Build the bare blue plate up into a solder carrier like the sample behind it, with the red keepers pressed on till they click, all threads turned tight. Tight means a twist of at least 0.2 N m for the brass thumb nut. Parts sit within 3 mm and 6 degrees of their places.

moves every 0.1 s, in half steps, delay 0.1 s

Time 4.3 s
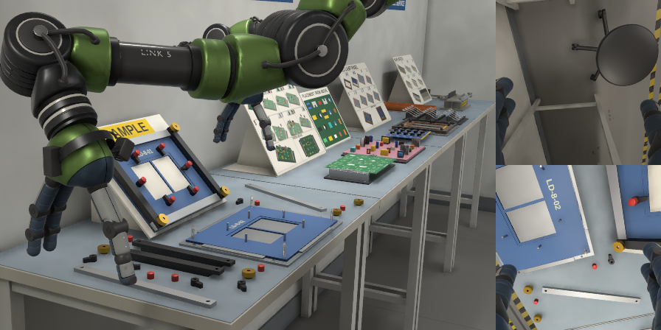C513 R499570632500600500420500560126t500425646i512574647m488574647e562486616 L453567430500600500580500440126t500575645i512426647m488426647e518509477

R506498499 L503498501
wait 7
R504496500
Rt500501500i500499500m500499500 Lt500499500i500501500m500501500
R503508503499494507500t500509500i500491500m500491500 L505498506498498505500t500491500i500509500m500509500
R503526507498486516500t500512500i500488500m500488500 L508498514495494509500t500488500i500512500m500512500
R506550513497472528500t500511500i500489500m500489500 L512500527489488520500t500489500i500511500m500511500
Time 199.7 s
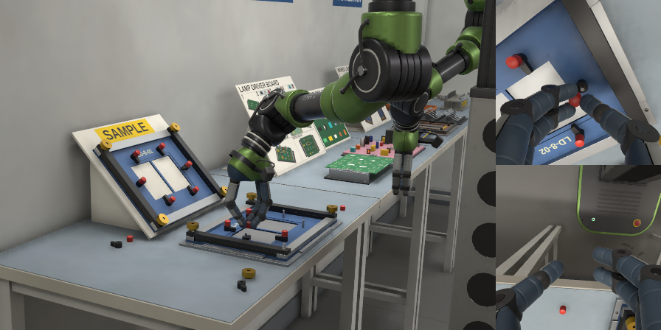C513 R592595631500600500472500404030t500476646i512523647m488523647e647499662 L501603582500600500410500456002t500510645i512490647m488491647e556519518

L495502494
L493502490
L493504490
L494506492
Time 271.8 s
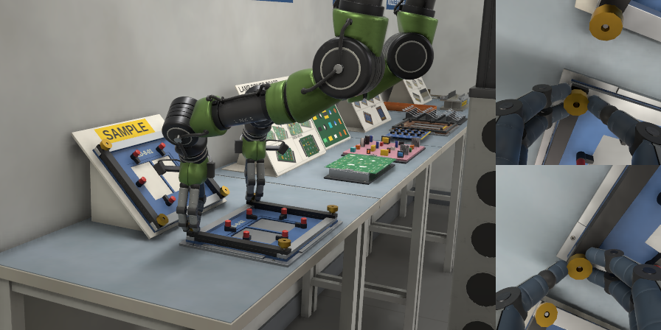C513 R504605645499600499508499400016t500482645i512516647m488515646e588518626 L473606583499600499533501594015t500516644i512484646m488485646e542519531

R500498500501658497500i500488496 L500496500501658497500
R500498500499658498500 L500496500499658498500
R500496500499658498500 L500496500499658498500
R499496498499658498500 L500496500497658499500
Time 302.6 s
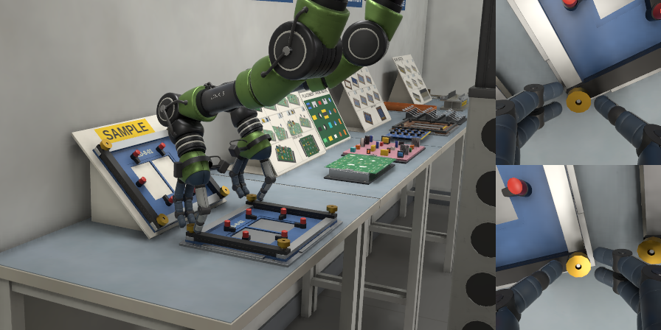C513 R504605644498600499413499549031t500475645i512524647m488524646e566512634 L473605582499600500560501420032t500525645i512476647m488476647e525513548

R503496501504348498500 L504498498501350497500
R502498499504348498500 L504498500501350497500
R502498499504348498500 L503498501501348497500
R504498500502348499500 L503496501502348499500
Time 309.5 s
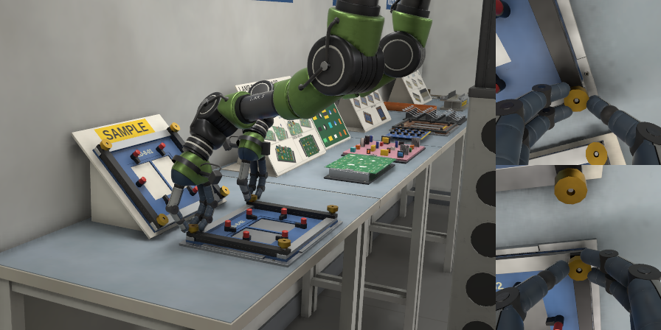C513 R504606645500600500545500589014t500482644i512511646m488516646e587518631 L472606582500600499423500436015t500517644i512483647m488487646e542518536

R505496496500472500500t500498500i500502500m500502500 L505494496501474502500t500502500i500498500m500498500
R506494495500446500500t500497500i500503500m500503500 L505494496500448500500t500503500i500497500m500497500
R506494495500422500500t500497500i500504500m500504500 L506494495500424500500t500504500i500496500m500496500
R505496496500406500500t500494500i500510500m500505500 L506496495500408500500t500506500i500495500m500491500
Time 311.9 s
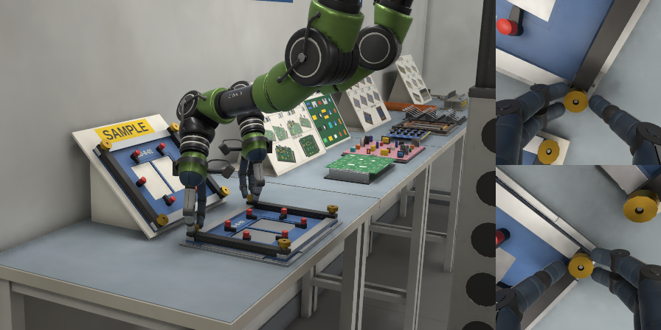C513 R505606644500600500469500595025t500478645i512521646m488520646e574515635 L473605582500600500489500401021t500519646i512481647m488480646e533515544

R500498500501536502500t500503500m500496500 L502498499500536500500t500499500i500501500m500505500
R500498500501550502500t500503501i500496501m500501500 L502500499501550502500t500491496i500508497m500507497
R502498499501560502500t500504501i500496501m500501500 L502500499501560502500t500480491i500516494m500513495
R502498499500568500500t500498500i500496500 L504500498500568500500t500478490i500518493m500513494
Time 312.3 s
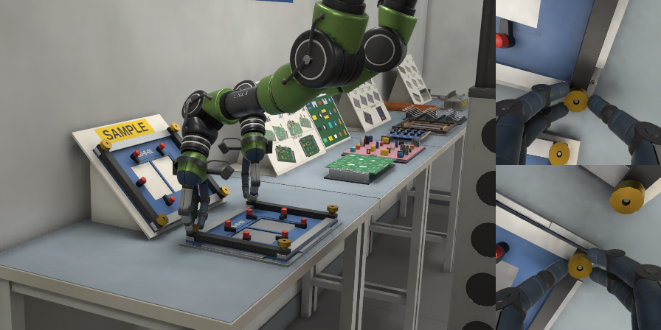C513 R504606644500600500489500599019t500481646i512517647m488519647e577516634 L473605582500600500469500405017t500517645i512483647m488484646e535516543

R502498499500570500500t500504498i500497499m500496499 L502498499500570500500t500479490i500518493m500513495
R502500499500570500500t500515494i500490496m500488496 L503498501500572500500t500478489i500519492m500515494
R502500499498570501500t500524489i500483492m500481493 L504498500501572502500t500476487i500522490m500516493
R503498501499572503500t500526487i500480491m500479492 L506498499501572502500
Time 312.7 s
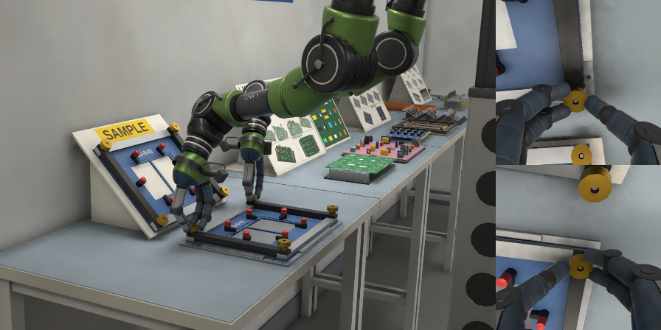C513 R504606644500600500528500596015t500484645i512514646m488517646e583517632 L472606582501600500435501424013t500515644i512483647m488486645e540518538

R504498500501570502500i500481491m500479491 L505498498499570503500m500514494
R505498498500480500500t500524488i500483492 L504498498500480500500
Ri500487493m500477490
Ri500488494
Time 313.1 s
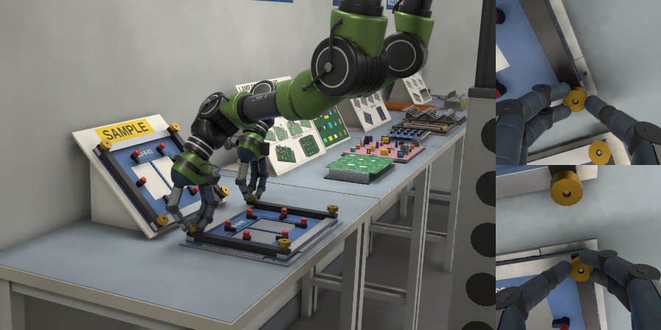C513 R503606644500600501545499589011t500485644i512509645m488518646e588518630 L472606582500600501423501436013t500515644i512483647m488486645e544519535

hold
hold
R504498498500502500500
hold
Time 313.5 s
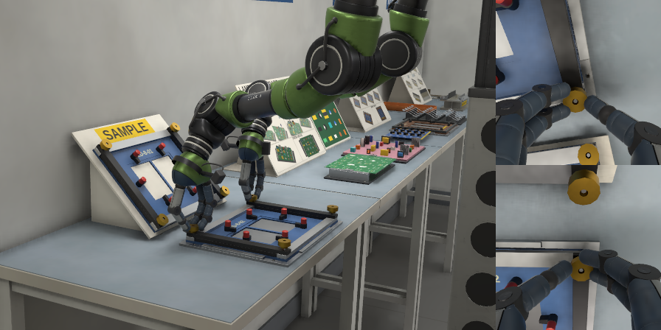C513 R503606644500600500535500594011t500485644i512509645m488518646e585518631 L472606582500600501431501428013t500515644i512484646m488485645e541518537

hold
hold
R502498499500500500500
hold
Lt500477489m500516493
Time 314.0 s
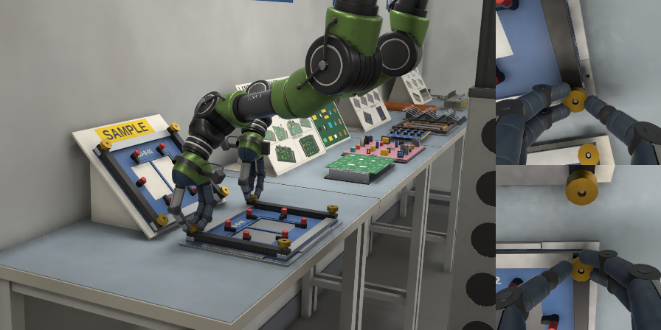C513 R503606644500600500537500593011t500485644i512509645m488518646e585518631 L472606582500600501431501428013t500515644i512484646m488485645e541518537

hold
R504498498t500516493i500492497m500483493
R505498498500492500500t500505498i500498499m500495498
R509498496500486500500t500499500i500501500m500501500
R510498498500472500500t500498500i500502500m500502500
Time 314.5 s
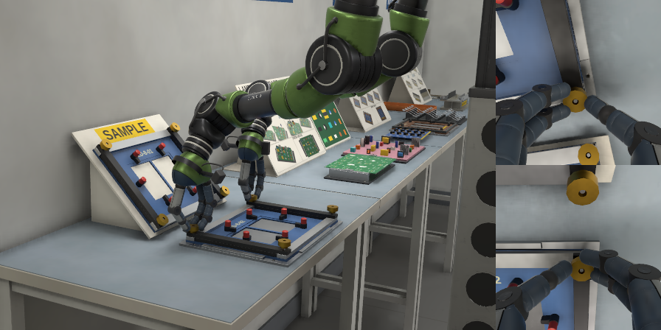C513 R503605644500600500536500593013t500485644i512511645m488519647e585518631 L472606582500600501431501428013t500515644i512484646m488485645e541518537

R512498497500454500500t500497500i500502500m500503500
R512498497500422500500t500496500i500504500m500504500
R512498497499398498500t500493501i500511501m500504500
R512498497499402498500t500493501i500512501m500502500
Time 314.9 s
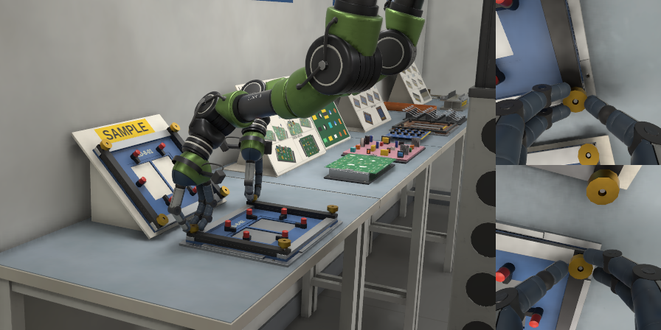C513 R504605644500600500507500600021t500480644i512515646m488523647e582517632 L472606582500600501431501428013t500515644i512484646m488485645e541518537

R510498498499424498500t500496501i500512501
R506498499499454498500i500504500
R504498498i500499500
Ri500498500
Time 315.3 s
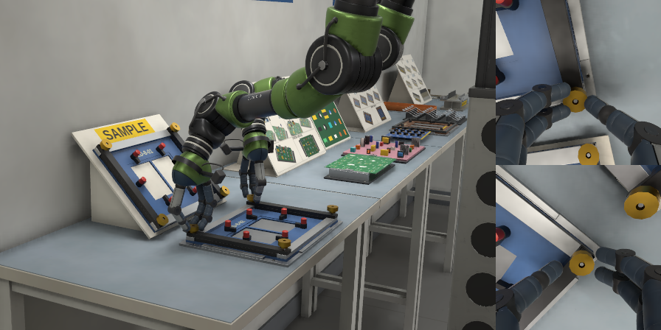C513 R505606644500600500467500594033t500475645i512526646m488524647e575515634 L472606582500600501431501428013t500515644i512484646m488485645e541518537

hold
hold
R502498499501502502500t500505500i500495500m500495500
R502498499501504502500
R502498499501508502500t500505500i500495500m500495500
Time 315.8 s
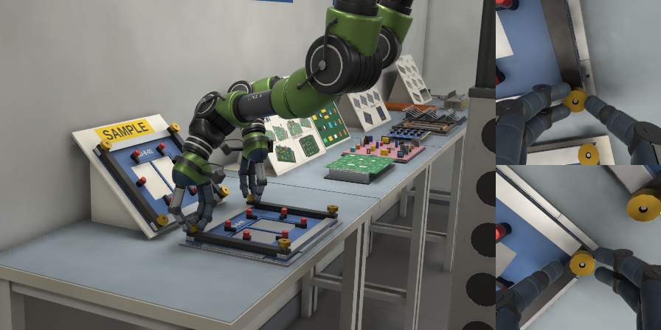C513 R505605644501600500465500594030t500476645i512524646m488523647e574515634 L472606582500600501431501428013t500515644i512484646m488485645e541518537

R500498500500512500500t500505500i500499500m500494500 Lt500478489i500523489
R498500501500524500500t500505500i500501500m500495500
R498500501500536500500t500505500i500501500m500499500
R498500501500550500500t500501500i500499500m500498499
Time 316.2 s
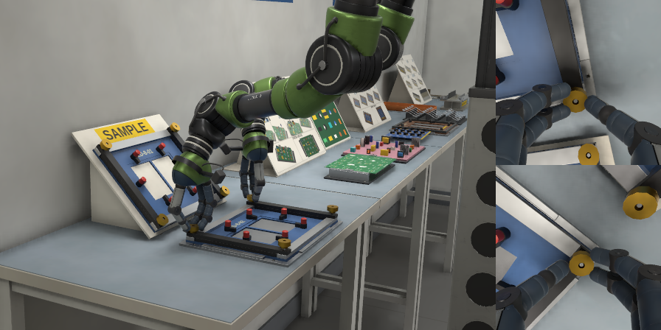C513 R505605644500600500471500596020t500482646i512521647m488518647e575515634 L472606582500600501431501428013t500515644i512484646m488485645e541518537

R498498501499562503500t500510495i500491497m500490496
R498498501499568503500t500518491i500485495m500484494
R501498502499570503500t500512494i500491497m500489496
R501498502500570500500t500513494i500491497m500490496
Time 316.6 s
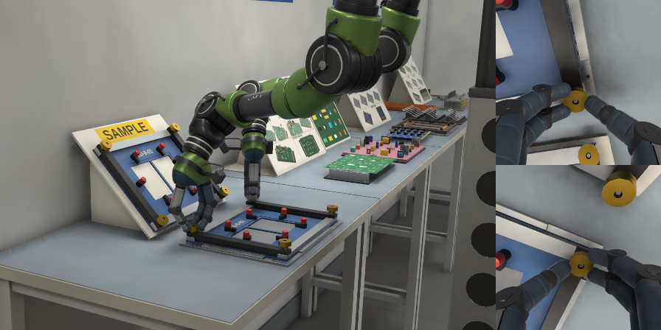C513 R504606644500600500502500600015t500485645i512518646m488515646e580516633 L473606582500600501431501428013t500515644i512484646m488485645e541518537

R503498501500568500500t500516493i500489496m500488495
R502496499500558500500t500519492i500488496m500485495
R502498499501544502500t500521490i500487495m500482493
R502496499501532502500t500523488i500485494m500480492
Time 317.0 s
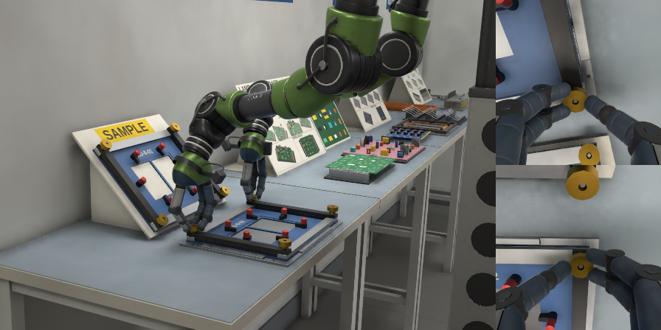C513 R504606644500600500538500592014t500484644i512516645m488516646e586518631 L473606582500600501431501428013t500515644i512484646m488485645e541518537

R502498499500526500500t500524487i500484493m500479491
R502498499500492500500t500524488 L502498499500500500500
hold
hold
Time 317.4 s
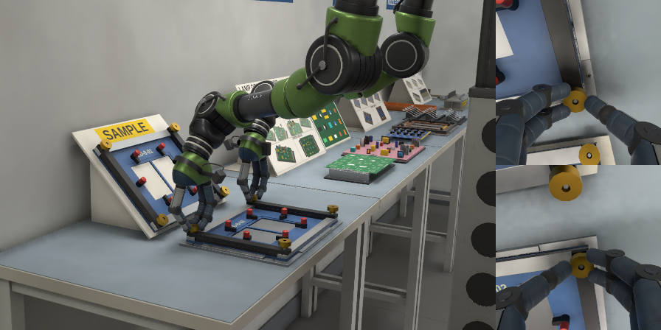C513 R504606644500600500550500587014t500485644i512516645m488516646e588518630 L473606582500600501431501428013t500515644i512484646m488485645e541518537

hold
R502498499500500500500
Rt500513495i500491497m500488496 Lt500487495i500513495m500509497
Rt500501500i500499500m500499500 Lt500499500i500501500m500501500
Rt500499500i500501500m500501500 Lt500501500i500499500m500499500
R502498499t500498500i500502500m500502500 Lt500502500i500498500m500498500
Rt500497500i500503500m500503500 Lt500503500i500497500m500496500
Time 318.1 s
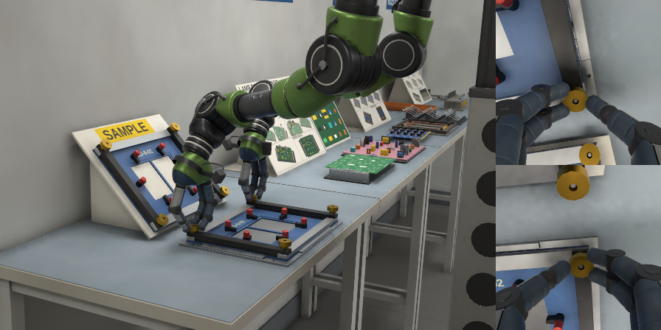C513 R504605644500600500544500590017t500483645i512518646m488518647e587518631 L473606582500600501431501428017t500517645i512482647m488484646e541518537

Rt500495500i500505500m500506500 Lt500506500i500495500m500494500
Rt500494500i500506500m500506499 Lt500507500i500494499m500493500
Rt500495501m500504500 Li500496500
Ri500502501 Lt500503501i500498500m500498501
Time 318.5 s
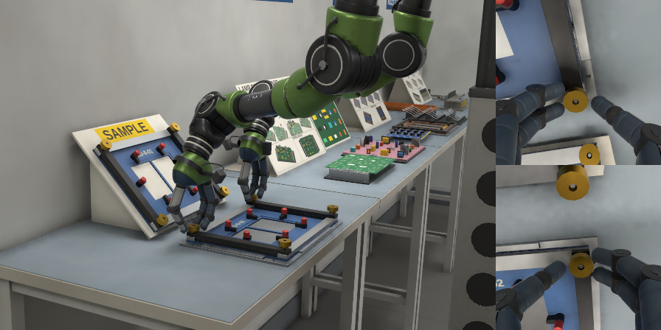C513 R504605644500600500544500590028t500478645i512523646m488523646e587518631 L473606582500600501431501428029t500523645i512477646m488478646e541518537

hold
R502492499t500499500 L502492499
R502482499 L502482499
R505468498500494500500 L505470498500492500500
R513454494500480500500 L513460494500478500500
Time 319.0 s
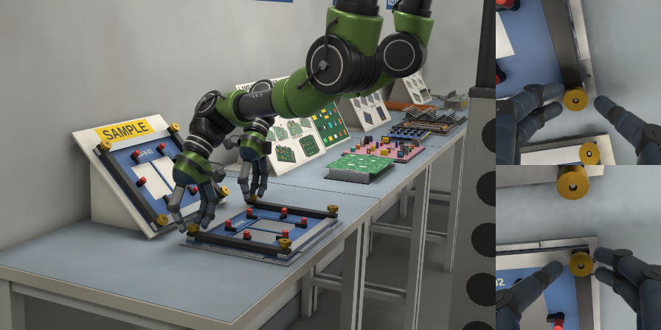C513 R504605644500600500544500590032t500475645i512524647m488524647e587518630 L473605582500600501431501428032t500525646i512476646m488476647e541518537

R520450491500456500500 L522460490500456500500
R526458489501428502500 L529468487501428502500
R530470484502406505500 L535478485503408503500
R532480483505394511500 L536486482510396507500
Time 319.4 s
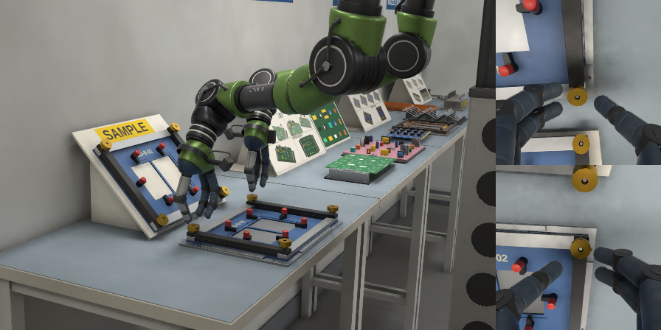C513 R507598643500600500525500597032t500475645i512524647m488524647e589518630 L475599581500600501447501415032t500525646i512476646m488476647e543518536

R534484483510390517500 L539490480516394512500
R538488481515390524500 L542492477524394515500
R541490479519392527500 L546492475526394515500
R543490479522392525500 L546492475528394509500
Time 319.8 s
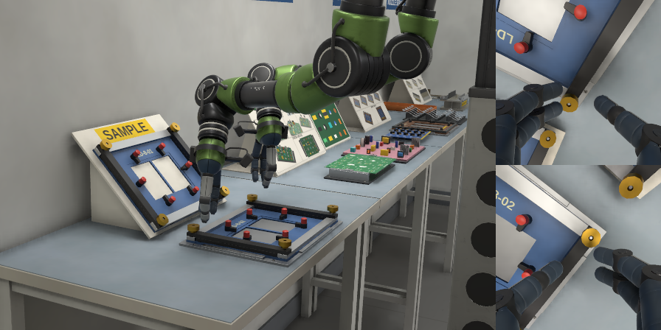C513 R511595641490599503466494594032t500475645i512524647m488524647e591519628 L481597578492599507502507400032t500525646i512476646m488476647e545519533

R543492479524392520500 L545494478528394503500
R543494479527390512500 L545496478526394495500
R541496479528390505500 L545498478523392488500
R541496479529388500500 L545498478521392484500
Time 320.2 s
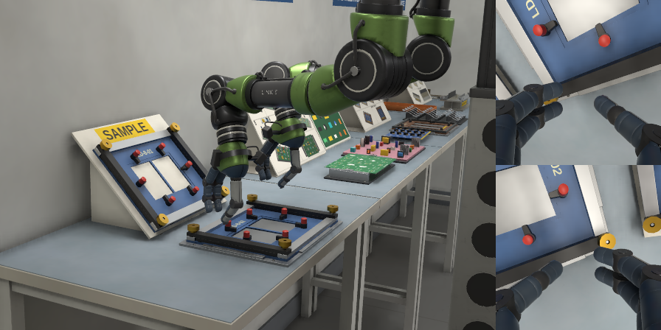C513 R518594637475597504421477556032t500475645i512524647m488524647e600519625 L488596575481597515557523421032t500525646i512476646m488476647e552519526

R541496479529390496500 L545498478520392480500
R545498478530390493500 L546498480519394478500
R543498479529390491500 L547498479514394476500
R543500479525390487500 L546498480507394473500
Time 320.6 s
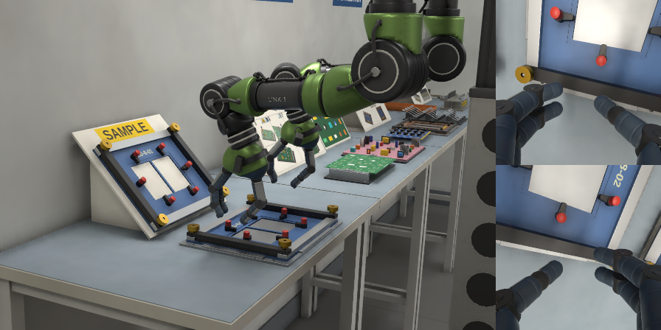C513 R524593634473596503404473495032t500475645i512524647m488524647e607519625 L495596572481597514593522471032t500525646i512476646m488476647e559519521

R539500480522390481500 L544500480500394471500
R538502481520390476500 L540500482495394469500
R538502481516390473500 L540502482493394470500
R538504481514390472500 L540502482494392476500
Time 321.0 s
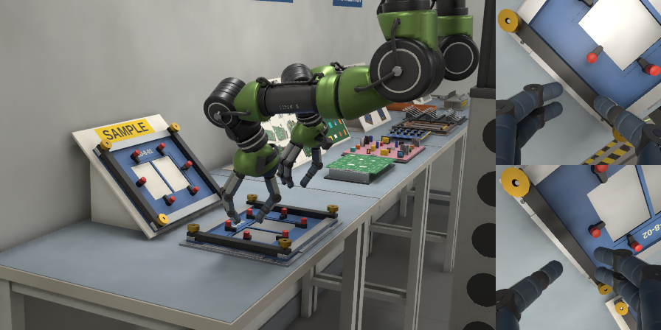C513 R531593631480598501424485437032t500475645i512524647m488524647e613519626 L502596568490599507595508530032t500525646i512476646m488476647e565518519

R536504482510390474500 L542502481494390483500
R537504484507388477500 L542502481496390491500
R538506483505388482500 L542502481498390495500
R538506483504386489500 L540502482499390498500
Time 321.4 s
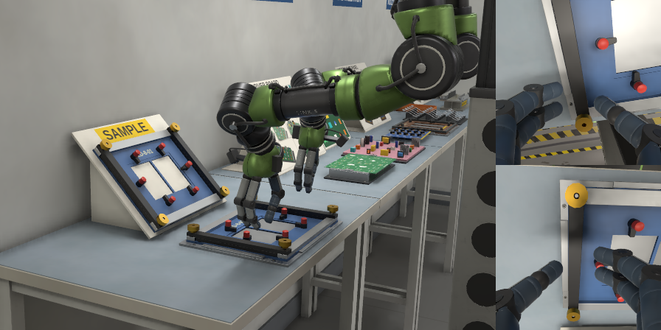C513 R537594628495600500475498403032t500475645i512524647m488524647e617518629 L509597565499600500561500579032t500525646i512476646m488476647e573516516

R537506484502386495500 L538502483502390499500
R535508485502386499500 L535504485501390502500
R533508485500386500500 L533504485501392502500
R531508486499386503500 L527504488499398503500
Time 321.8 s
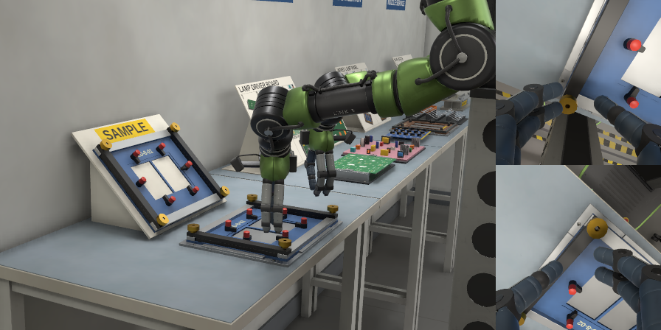C513 R543595625501600500538500407032t500475645i512524647m488524647e628515633 L515597563501600500503500600032t500525646i512476646m488476647e586511509

R529508487499386503500 L524504489501410502500
R527508486499390503500 L516502493502428504500
R522508490499400503500 L512502497503446503500
R516508493499416503500 L508500499503462503500
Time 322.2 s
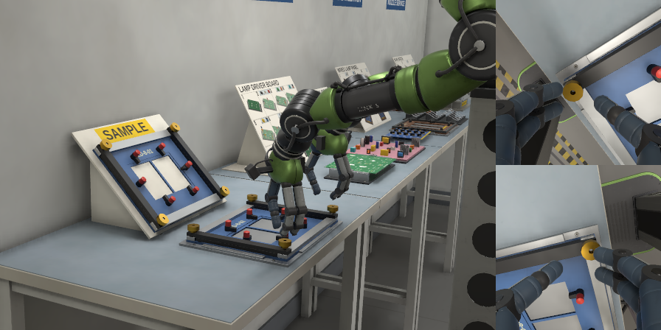C513 R548597623501600500586499449032t500475645i512524647m488524647e639510636 L519598560501600499453501588032t500525646i512476646m488476647e589507498

R511506495499434503500 L504500500501474502500
R507504497499452503500
R504502498499468503500
L500500500500498500500
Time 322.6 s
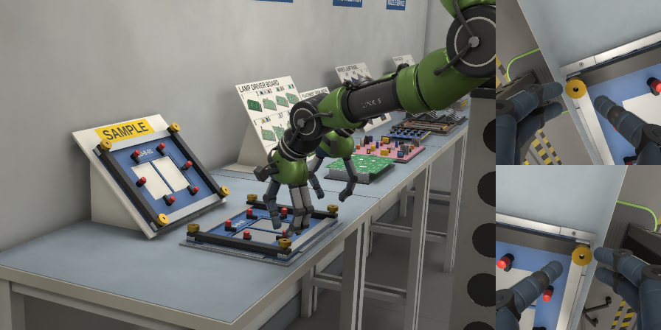C513 R550598622500600500599500488032t500475645i512524647m488524647e645508633 L520598560500600500438500578032t500525646i512476646m488476647e587506492

hold
hold
hold
hold
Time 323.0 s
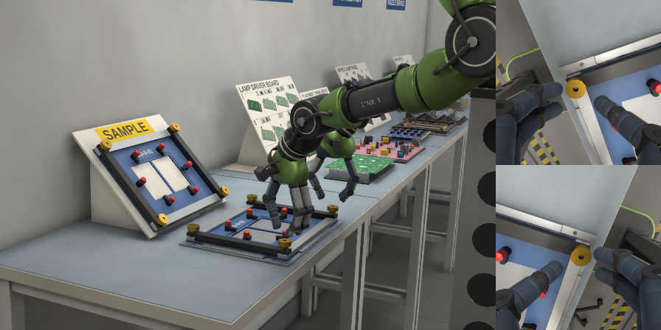C513 R550598622499600500600501495032t500475645i512524647m488524647e646507631 L520598560500600500437500578032t500525646i512476646m488476647e586506492

R500506500 L499508498500498500500
R502514499499498498500 L499514498
R502522499499496498500 L499522498
R501526497500496500500 L498526496500498500500
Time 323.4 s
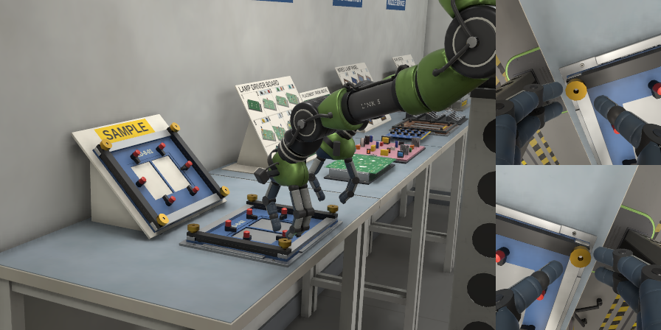C513 R550599622500600500600500496032t500475645i512524647m488524647e646508631 L520600560500600500436500577032t500525646i512476646m488476647e586506492

R502528499500496500500 L498528496
R502526499500496500500 L498526496499496498500
R502520499 L499520498
R500514500 L499514498
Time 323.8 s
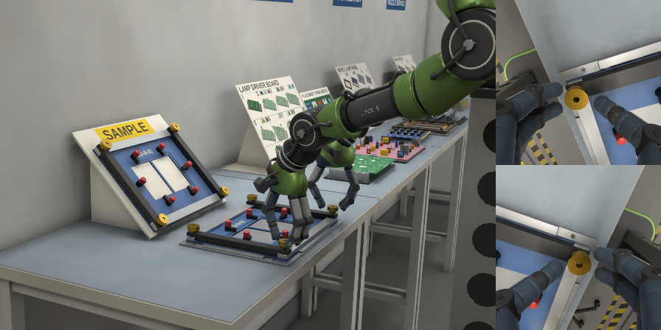C513 R551604621500600500600500498032t500475645i512524647m488524647e644508630 L520604560500600500435500576032t500525646i512476646m488476647e586507494

R500508500 L500508500
L500504500
hold
hold
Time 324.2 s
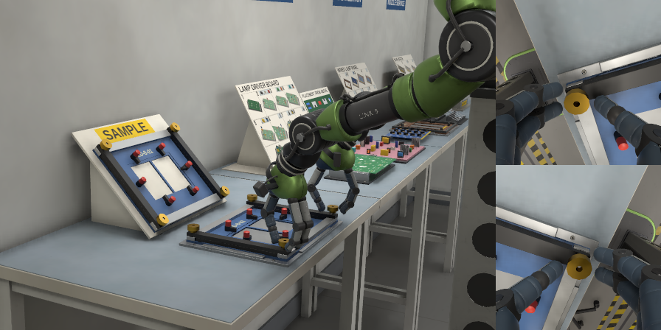C513 R551605621500600500600500499032t500475645i512524647m488524647e644509630 L520605560500600500435501576032t500525646i512476646m488476647e585507494

Rt500504500i500495500m500496500 Lt500495500i500504500m500505500
R500500500500502500500i500494500m500495500 L500500500501502502500i500505500
R500500500500506500500t500504500i500494500m500495500 L500500500501506502500t500495500m500506500
R500500500502512499500t500504500i500494500m500495500 L500500500500512500500t500495500i500505500m500506500
R500500500502522499500t500504500i500494500m500495500 L499500498500522500500t500495500i500505500m500506500
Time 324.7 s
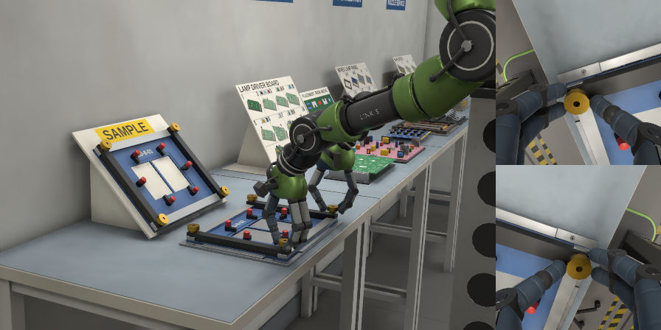C513 R551605622500600500600500497023t500479645i512518647m488520647e644509630 L520605560500600500436500577022t500520646i512480646m488482647e585507494

R500500500500534500500t500502500i500494500m500495500 L499500498500536500500t500499500m500501500
R502500499500552500500t500499500i500499499m500495500 L502500499500554500500i500505500
R500500500500568500500t500503499i500496498m500498499 L500500500500568500500t500495498i500502499m500504498
R498500501501580502500t500510497i500493498m500495498 L501500502502578499500t500488496i500505498m500509497
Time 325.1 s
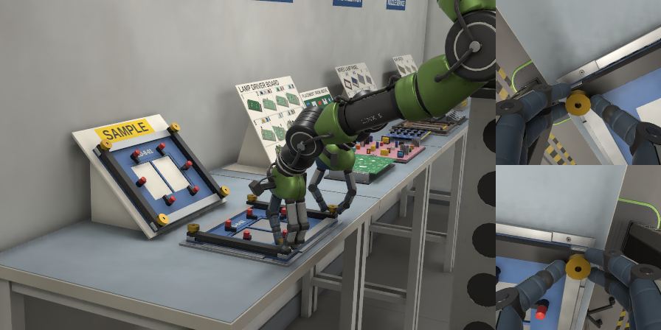C513 R551605621501600500597499476019t500479646i512515647m488515647e642509634 L520605559500600499454501589019t500520646i512484647m488483647e588507498

R496498502501594502500t500516494i500489496m500492496 L499498503502594499500t500482493i500508497m500512496
R498498501501614502500t500516494i500489496m500489496 L501498502502616499500t500482493i500509497m500512496
R500498500500632500500t500515494 L501498502502634499500
R500498500502644499500i500489496m500489496 L500498500502644499500t500485494
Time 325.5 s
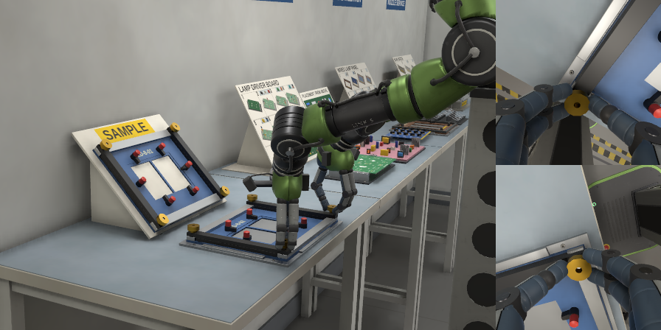C513 R551606622500600499571499429015t500482645i512513646m488515646e636511639 L520606560500600499507501600015t500517645i512485646m488485646e588510508

R500498500499648498500 L500498500500646500500
R500498500497648499500 L500498500498648501500i500509496m500513495
R500498500495648498500 L499498498497648503500
R500498500496648500500 L499498498496648506500
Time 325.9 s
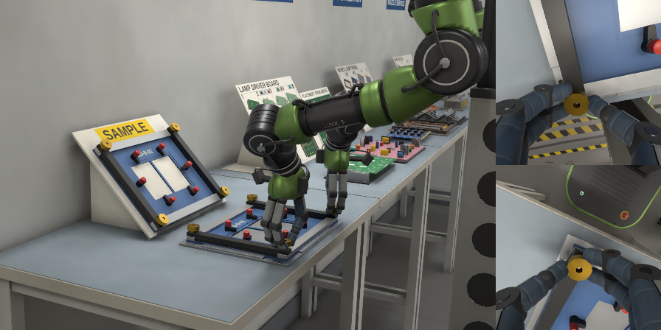C513 R551606622499600498496498400014t500482645i512513646m488515646e626515635 L520606560498600500577502563014t500517645i512485646m488485647e579514513

R502498499494648501500 L499498498496648506500
R502498499495648502500 L499498498496650506500
R502498499495648502500 L499498498498650505500
R501498497496648502500 L499498498500648504500
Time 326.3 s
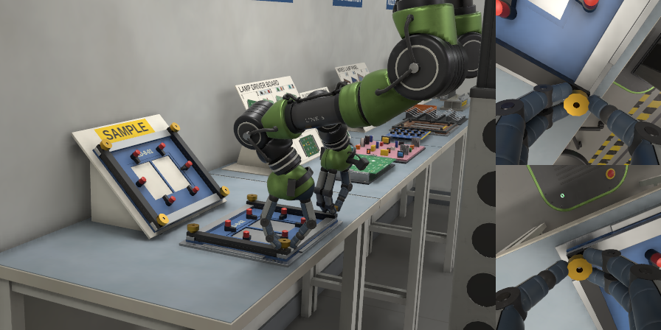C513 R551606622495600497424494435014t500483645i512514647m488515646e619517630 L520606559495600502599506486014t500517645i512485646m488485647e570516513

R501498497498650501500 L499498498500648504500
R501498497497650499500 L497498499499648503500
R499498498497650499500 L497498499496650502500
R499498498497648497500 L496498502494650501500
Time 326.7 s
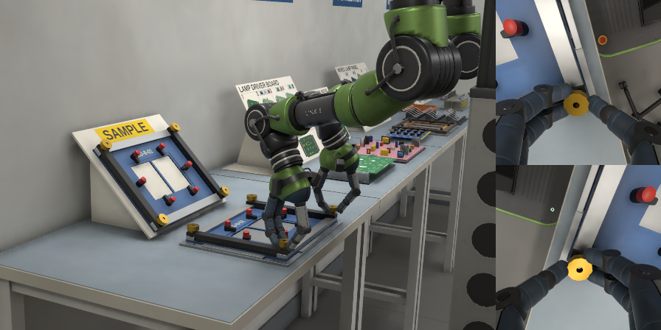C513 R551606621493600502401493512014t500483645i512514647m488515646e618518626 L520606559497600507557507418014t500517645i512485646m488485647e566517511

R499498498496648495500 L496498502495650502500
R499498498494648496500 L497498503493650503500
R500498500494648496500t500513495i500488495 L499498503494650505500
R500498500492648497500 L499498503494650507500
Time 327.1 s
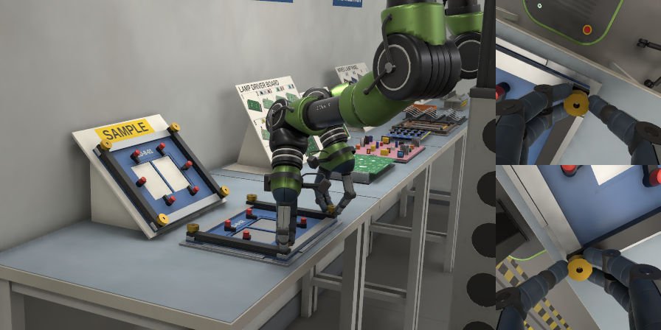C513 R551606621498600504442496582014t500483645i512513647m488515646e620517623 L520606559502600504478504403014t500517645i512485646m488485647e564516507

R500498500493648499500 L499498503496650506500
R500498500494648501500 L499498503498652505500
R502498499496648502500 L499498503500652504500
R502498499499648503500 L502498504502652505500
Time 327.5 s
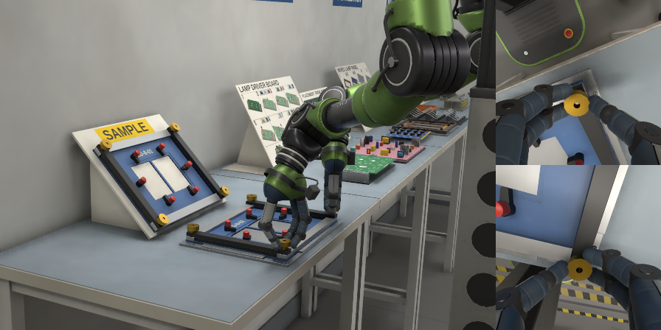C513 R551606621501600501522499598014t500483645i512513646m488515646e628515618 L519606559502600500413502451014t500517645i512486645m488485646e565514497

R502498499499636503500 L501498502502640505500
R502498499499616503500 L501498502502620505500
R503498501499598503500 L501498502503600503500
R503498501501586502500 L501498502503588503500
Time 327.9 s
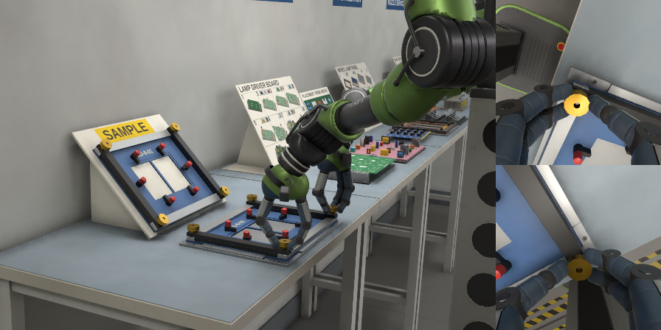C513 R551606621502600500582499557014t500482645i512513646m488515646e639511618 L520606559501600499403502523014t500517645i512486645m488485646e571509489

R502498499501574502500 L501498502503576503500
R499498498502562504500 L501498502503566503500
R499498498502542504500 L499498503503544503500i500507498
L499498503503524503500
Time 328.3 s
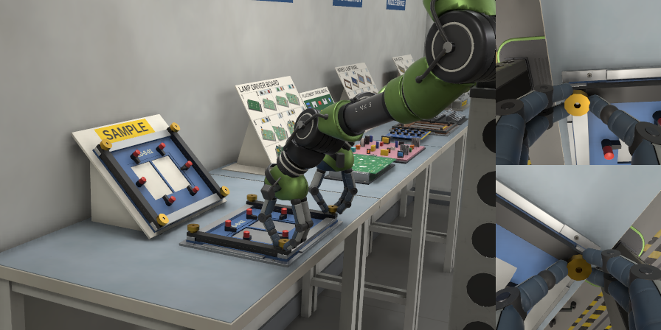C513 R551606622501600500598499519014t500482645i512513646m488515646e643509624 L520606559501600499421502561014t500517645i512486645m488486646e580508490

hold
hold
hold
hold
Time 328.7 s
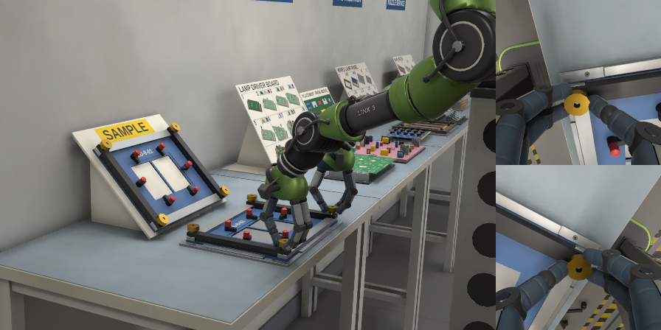C513 R551606621500600500599500513014t500482645i512513646m488515646e644509627 L520606559500600500425501566014t500517645i512485646m488486646e582507492

R500500500500500500500
hold
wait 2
R500498500502498499500t500509497i500492497m500493497 Lt500490497i500505499m500509497
R500498500502492499500t500502499i500498499m500498499 L500498500500496500500t500498499i500501499m500502499
